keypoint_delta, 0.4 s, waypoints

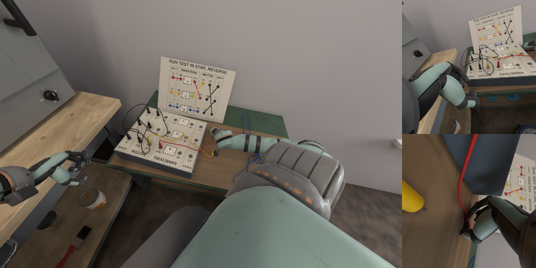R 164 593 465, 47 78 41, -65 0 76, 2, tips 15 27 90, 17 47 92, 6 36 56. L -262 383 144, 46 88 11, 24 0 -97, 11, tips 14 -22 90, 14 -57 92, 6 -36 62. Base. Head -46 46. Camera 608, 9 79 61, 99 -11 0

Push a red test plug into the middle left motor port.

R500480496497500501503500495t501509496i501488494m500500498 L500500500502500496500500505t500500500i500500500m500500500 B500500501 E500500
